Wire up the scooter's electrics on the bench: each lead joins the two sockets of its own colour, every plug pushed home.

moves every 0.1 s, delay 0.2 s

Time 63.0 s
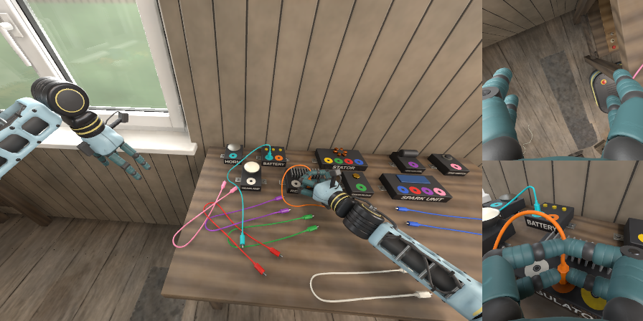C543 R553616362466523591594499535000t519496607i519506608m481511606r481491606e611594247 L411591348507598516591500459112t519566631i519434631m481434631r481566631e379562274

hold
hold
R500508499t500511490i500482481m500482484r500517484
R500504499t500501497i500493492m500491494r500507494
R500501499t500489501i500508500m500504501r500495501
R500499499t500485502i500513502m500508503r500490503
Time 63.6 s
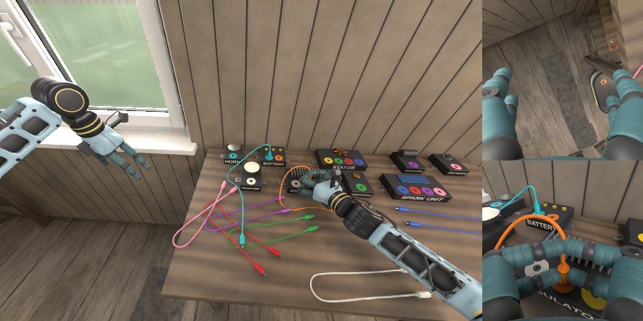C543 R553616361466523591594499535000t519496607i519506608m481511606r481491606e611594246 L411591348507598516591500459112t519566631i519434631m481434631r481566631e379562274

R500498500t500485502i500515502m500509503r500489503
R499496499t500492502i500510502m500508503r500491503
R500497497t500498501i500504501m500503501r500497501
R502498494t500501500
R504498491i500499500r500501500
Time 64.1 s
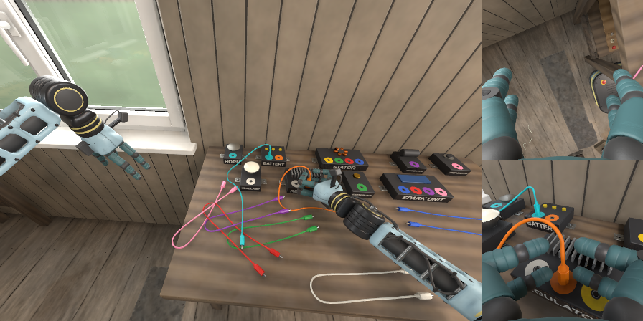C543 R553615360466523591594500535024t519480609i519520609m481520609r481480609e611594245 L411591347507599516591500459112t519566631i519434631m481434631r481566631e378562272

R505496487
R508488480
R510478473499500499500e517479479
R512470466490499495500e530446487
R515468462479498489500e534419495
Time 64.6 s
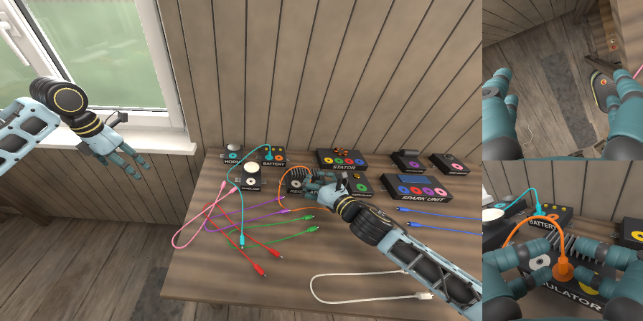C543 R555613355466523591594500535022t519481609i519519609m481520609r481481609e613592241 L411591347507599516591500459112t519566631i519434631m481434631r481566631e378562272

R520476466471495480500e527419501
R523488471468492473500
R524497476466485469500
R524502479464479467500
R525506481463473468500
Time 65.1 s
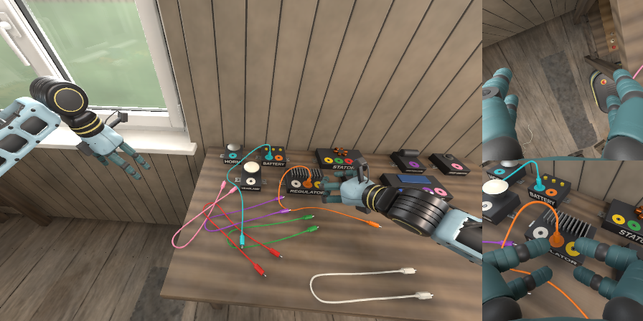C543 R563604342472558577590489541022t519481609i519519609m481520609r481481609e624566238 L411591348507598516591500459112t519566631i519434631m481434631r481566631e378562273

R527509482463469470500
R529513482464466474500
R531518481464464477500e483509544
R529526482471466483500
R527535484480470488500
